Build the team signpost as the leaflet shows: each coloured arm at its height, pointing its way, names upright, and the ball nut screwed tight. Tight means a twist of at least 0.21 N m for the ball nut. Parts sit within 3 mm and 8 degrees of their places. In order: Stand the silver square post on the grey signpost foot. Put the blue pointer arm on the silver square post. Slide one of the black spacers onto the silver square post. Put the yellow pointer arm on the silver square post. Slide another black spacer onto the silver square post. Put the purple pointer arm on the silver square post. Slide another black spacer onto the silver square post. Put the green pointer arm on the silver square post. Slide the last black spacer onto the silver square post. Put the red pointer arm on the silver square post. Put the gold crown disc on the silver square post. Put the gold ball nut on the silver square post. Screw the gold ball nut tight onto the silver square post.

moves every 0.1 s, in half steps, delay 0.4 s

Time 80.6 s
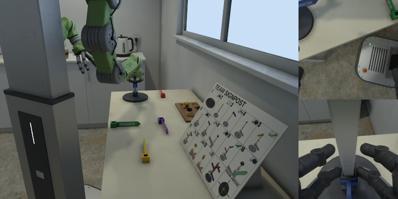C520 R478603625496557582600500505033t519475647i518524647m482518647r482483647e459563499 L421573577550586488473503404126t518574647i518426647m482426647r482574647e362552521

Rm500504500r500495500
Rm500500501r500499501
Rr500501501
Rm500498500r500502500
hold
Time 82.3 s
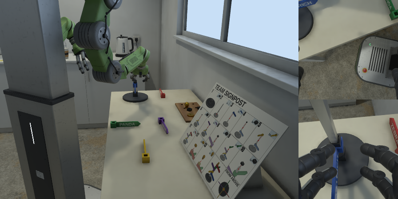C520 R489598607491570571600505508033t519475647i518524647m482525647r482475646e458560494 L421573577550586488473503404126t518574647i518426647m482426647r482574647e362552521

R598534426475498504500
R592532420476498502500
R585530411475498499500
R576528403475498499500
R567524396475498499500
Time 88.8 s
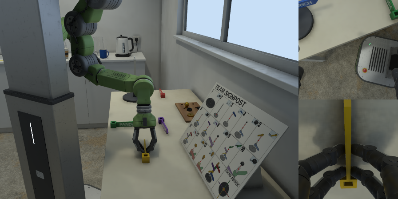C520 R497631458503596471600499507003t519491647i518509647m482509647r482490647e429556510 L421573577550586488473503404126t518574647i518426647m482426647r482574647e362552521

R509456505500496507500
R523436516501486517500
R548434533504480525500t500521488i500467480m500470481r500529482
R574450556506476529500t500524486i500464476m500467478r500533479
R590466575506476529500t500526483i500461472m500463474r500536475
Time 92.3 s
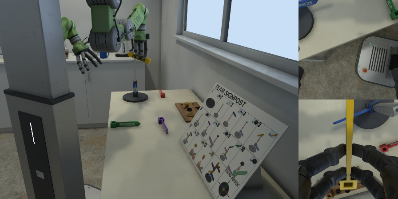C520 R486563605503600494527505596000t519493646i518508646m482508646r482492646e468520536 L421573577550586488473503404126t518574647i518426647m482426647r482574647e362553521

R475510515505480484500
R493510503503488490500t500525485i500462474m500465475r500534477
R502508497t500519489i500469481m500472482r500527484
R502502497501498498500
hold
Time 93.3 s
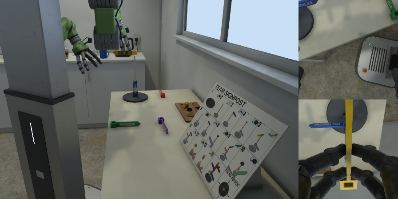C520 R466559622529596504495497600000t519493646i518508646m482508646r482492646e454520546 L421573577550586488473503404126t518574647i518426647m482426647r482574647e362553521

R502498497
hold
R500498496
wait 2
R500502496502496501500
R500508496503494502500
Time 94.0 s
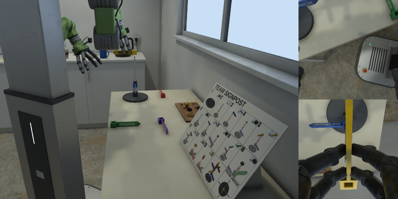C520 R466559622529596504495497600000t519493646i518508646m482508646r482492646e454520546 L421573577550586488473503404126t518574647i518426647m482426647r482574647e362553521

R500514496
R502520497500498500500
R501522498
R501520498
R499516497
R499516497
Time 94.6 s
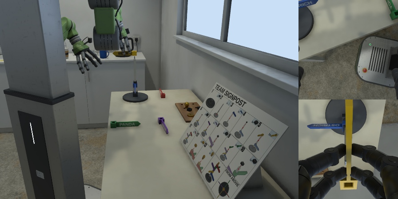C520 R466560622528596506492496600000t519493646i518508646m482508646r482492646e454522544 L421573577550586488473503404126t518574647i518426647m482426647r482574647e362553521

R499516497
R499520497
R501532498
R501548498
R501564498
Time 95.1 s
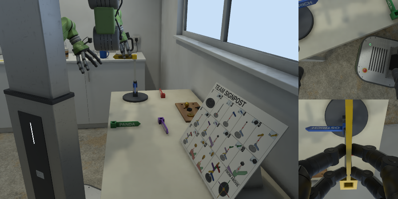C520 R466566622528596506492496600000t519493646i518508646m482508646r482492646e454525543 L421573577550586488473503404126t518574647i518426647m482426647r482574647e362553521

R501574498502500501500t500522488i500466478m500468479r500530481
R500578500t500525485i500462474m500464475r500534478
R499578497t500527483i500460470m500461471r500537474
R499572497
R500566500
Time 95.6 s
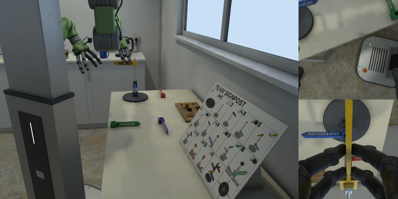C520 R466577622528596506492497600000t519493646i518508646m482508646r482492646e455530543 L421573577550586488473503404126t518574647i518426647m482426647r482574647e362553521

R500548500
R499530497
hold
R499502497t500522488i500466478m500468479r500530482
Rt500520489i500468480m500469481r500528483
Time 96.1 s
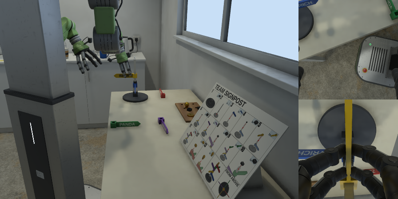C520 R466597622527596506492496600000t519493646i518508646m482508646r482492645e455538542 L421573577550586488473503404126t518574647i518426647m482426647r482574647e362553521

Rt500519490i500469481m500471482r500527485
Rt500515493i500476487m500477488r500521489
Rt500505498i500491497m500492497r500508497
Rt500500499i500501500m500501500r500500499
Rt500499500r500499500
Rt500499499i500501499m500501499r500499499
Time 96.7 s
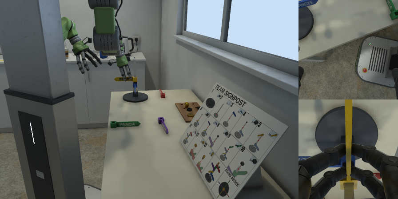C520 R466601622527596506492496600000t519493646i518508646m482508646r482492646e455539541 L421573577550586488473503404126t518574647i518426647m482426647r482574647e362553521

Rt500498500i500502500m500501500r500498500
Rt500495500i500505500m500505500r500495500
Rt500492500i500507500m500508500r500492501
Rt500494500m500506500r500494501
Rr500497500
Rr500499500
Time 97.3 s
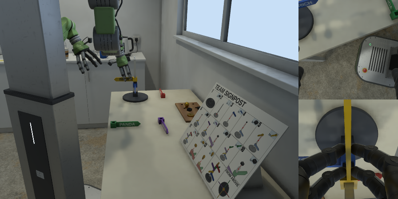C520 R466601622527596506492496600005t519490646i518511647m482511646r482489646e455539541 L421573577550586488473503404126t518574647i518426647m482426647r482574647e362553521

hold
hold
R501482498t500494500i500505500m500506500r500494500
R501462498t500493500i500507500m500507500r500493500
R501434498499502502500
R501412498499506502500t500498500i500503500e502472508
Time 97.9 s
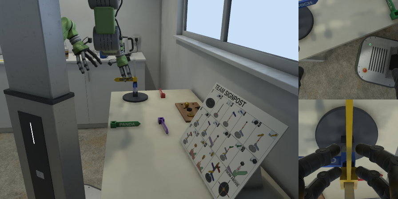C520 R466601622527596506492496600020t519482647i518518647m482517646r482483646e455539541 L421573577550586488473503404126t518574647i518426647m482426647r482574647e362553521

R503396499501510503500
R503392499501512505500
R504392500501514505500
R508392502500516504500
R513384505500520507500
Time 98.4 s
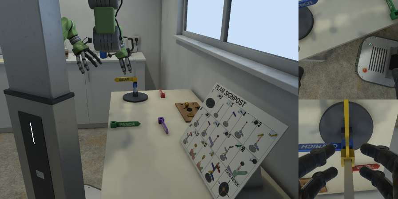C520 R466586622526596506494495600033t519475647i518524647m482524647r482476647e455535542 L421573577550586488473503404126t518574647i518426647m482426647r482574647e362553521

R520382505502528513500
R547408500506542517500
R573448495508554521500
R591506480509554520500
R596554464509548517500e549540469 Le500498500
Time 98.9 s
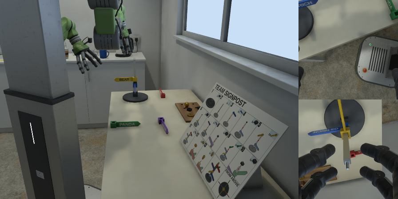C520 R468557624521598504510493599033t519475647i518525647m482524647r482476647e456519546 L421573577550586488473503404126t518574647i518426647m482426647r482574647e362553521

R593578453508540514500
R589580448508534510500
R587578444508530507500
R584578441507528509500
R585576439508526507500
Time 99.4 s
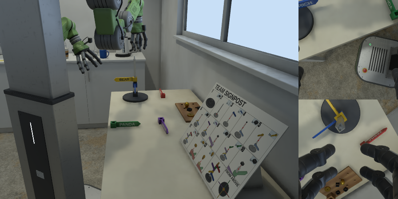C520 R488555619506600506553492584033t519475647i518525647m482524647r482476647e467512544 L421573577550586488473502404126t518574647i518426647m482426647r482574647e362553521

R586572437506526506500
R587570433506526506500
R588568431506524506500
R589564429507524504500
R589560429507524504500
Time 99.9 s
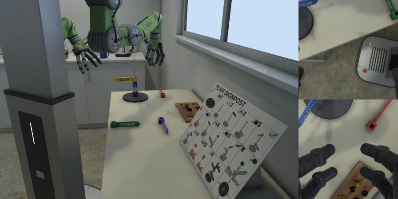C520 R512576604500599512575492566033t519475647i518525647m482524647r482476647e476526531 L421573577550586488473503404126t518574647i518426647m482426647r482574647e362552521

R589560429507526504500
R590556430507526504500
R591554429507526504500
R592554427510528503500
R592552427510530503500
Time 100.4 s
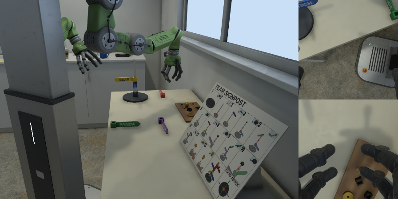C520 R536594586497598518588494546033t519475647i518525647m482524647r482476647e482535521 L421573577550586488473503404126t518574647i518426647m482426647r482574647e362552521

R590550430510532503500
R581546441510534503500
R565542453511534504500
R540528472509528501500
R516514489505520499500
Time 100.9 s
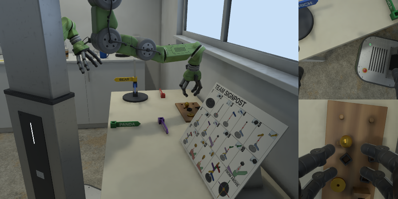C520 R561609567497596526598497521033t519475647i518525647m482524647r482476647e493539515 L421573577550586488473503404126t518574647i518426647m482426647r482574647e362552521

R504504498503512499500
hold
hold
Re494510499
hold
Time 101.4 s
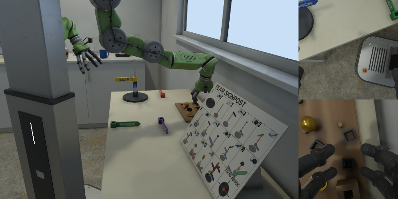C520 R573618558501594534600500497033t519475647i518525647m482524647r482476647e502541511 L421573577550586488473503404126t518574647i518426647m482426647r482574647e362552521

hold
hold
hold
R496496500
R495496501
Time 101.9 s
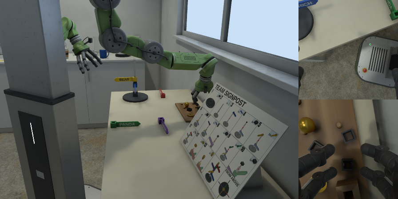C520 R573618559502594534600500496033t519475647i518525647m482524647r482476647e502541511 L421573577550586488473503404126t518574647i518426647m482426647r482574647e362552521

hold
R496498500
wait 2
R497510498
R497524498
R498536499502502501500
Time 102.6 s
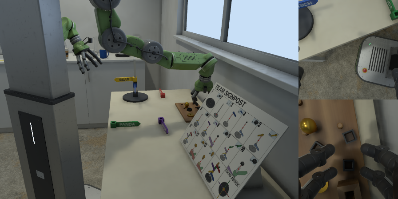C520 R573618559502594534600500496033t519475647i518525647m482524647r482476647e501541511 L421573577550586488473503404126t518574647i518426647m482426647r482574647e362552521

R498538499
R498534499
R498522499
R497510498
hold
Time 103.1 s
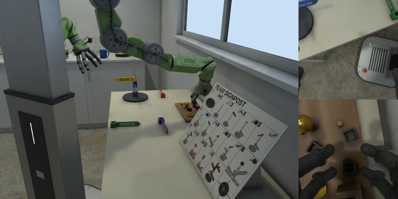C520 R573624559501594534600501495033t519475647i518525647m482524647r482476647e502543512 L421573577550586488473503404126t518574647i518426647m482426647r482574647e362552521

hold
hold
R500500500
hold
hold
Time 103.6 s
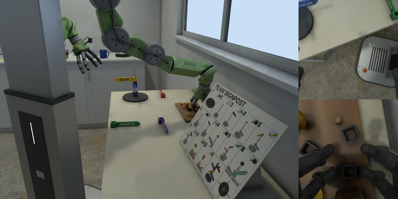C520 R573628559501594535600500495033t519475647i518525647m482524646r482476647e503544512 L421573577550586488473503404126t518574647i518426647m482426647r482574647e362552521

hold
Rm500491500r500508501
Rm500489499r500511499
hold
R498502499
hold
Rr500504499
